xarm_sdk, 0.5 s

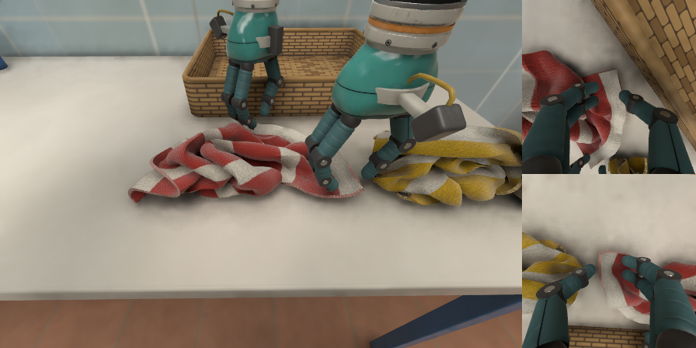R 392 -113 42, 1 -1 -100, -16 99 -1, 37, tips 0 -28 146, 12 26 147, -12 27 147. L 537 9 44, 0 1 -100, 75 -66 0, 28, tips 0 23 145, 12 -22 146, -12 -22 146. Base. Head 0 45. Camera 190 0 240, 71 0 -71, 0 -100 0
right.set_servo_cartesian([392.4, -113.3, 41.9, -179.4, 0.6, -170.8])
right.set_gripper_position(252)
right.move_thumb(0.0, -27.9, 145.7)
right.move_index(11.5, 26.5, 146.5)
right.move_middle(-11.5, 26.6, 146.8)
left.set_servo_cartesian([536.8, 8.7, 43.7, -179.7, -0.5, 48.6])
left.set_gripper_position(189)
left.move_thumb(0.0, 22.9, 145.5)
left.move_index(11.5, -22.0, 146.3)
left.move_middle(-11.5, -22.3, 146.5)
base.move(0.0, 0.0, 0.0)
head.move(0.0, 44.9)

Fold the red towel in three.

right.set_servo_cartesian([391.9, -113.3, 31.8, -179.5, 0.7, -170.8])
right.set_gripper_position(250)
right.move_thumb(0.0, -28.2, 145.8)
right.move_index(11.5, 26.7, 146.6)
right.move_middle(-11.5, 26.8, 146.9)
left.set_servo_cartesian([538.0, 8.6, 34.2, -179.8, -0.6, 48.6])
left.set_gripper_position(185)
left.move_thumb(0.0, 22.6, 146.0)
left.move_index(11.5, -22.8, 146.0)
left.move_middle(-11.5, -22.2, 146.0)
base.move(-0.1, 0.0, 0.0)
head.move(0.1, 44.8)
